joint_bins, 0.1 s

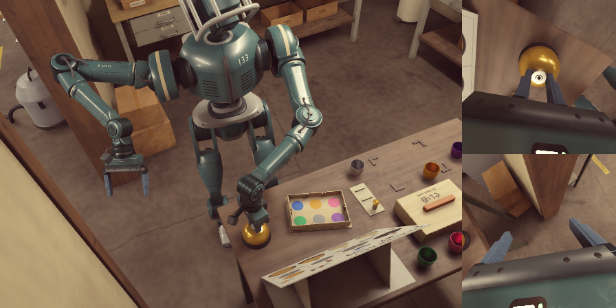R joints 24 111 -35 137 -118 52 68, 381 -406 206, 56 -15 -82, -26 -97 1, 110. L joints 75 -1 -83 55 -106 87 -15, 534 -30 73, -1 0 -100, -94 -33 1, 27. Torso joints 423. Base. Camera 1180 -122 1145, -67 6 -74, 21 97 -11

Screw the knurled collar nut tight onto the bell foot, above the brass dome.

128 128 128 128 128 128 128 255 129 128 125 128 130 127 88 39 128 128 128 128
